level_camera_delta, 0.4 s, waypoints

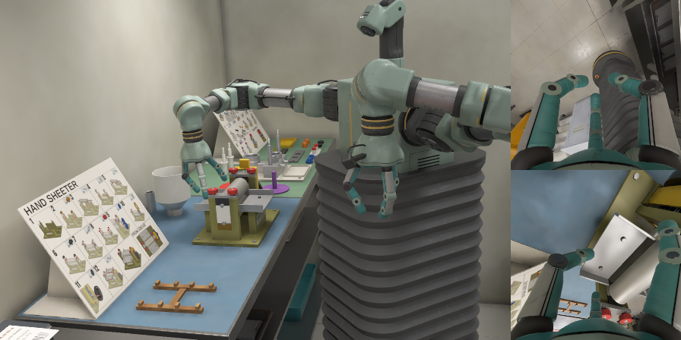R -203 538 1685, 5 100 0, 96 -5 -27, 118, tips 0 -11 146, 82 47 140, -82 48 140. L 207 401 1055, -1 100 0, -96 -1 28, 33, tips 0 30 147, 18 -11 147, -18 -11 147. Base. Camera 669, -2 28 96, 100 7 0

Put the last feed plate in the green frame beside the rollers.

R554384512500500504499t500500500i500500499m500500500 L500500500500500500499t500500500i500500500m500501500 B500500500
